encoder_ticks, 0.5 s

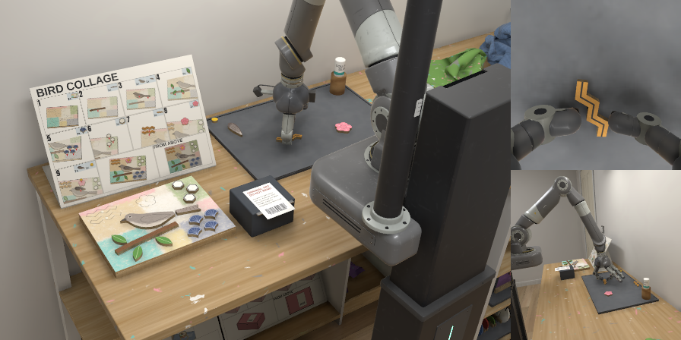R joints 7 42 -5 114 -5 22 28, 554 -110 28, 7 -7 -100, 71 -70 10, 25, tips 0 -26 157, 30 123 158, 0 22 159, -30 122 159. Torso joints 849. Base. Camera -720 960 1136, 64 -48 -60, -58 -81 3
2125,2525,1994,3347,1986,2304,2372,25,0,-26,157,30,123,158,0,22,159,-30,122,159,849,0,0,2048

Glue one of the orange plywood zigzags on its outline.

2127,2548,1995,3342,1993,2282,2378,23,0,-24,157,30,124,157,0,22,160,-30,126,156,849,0,0,2048
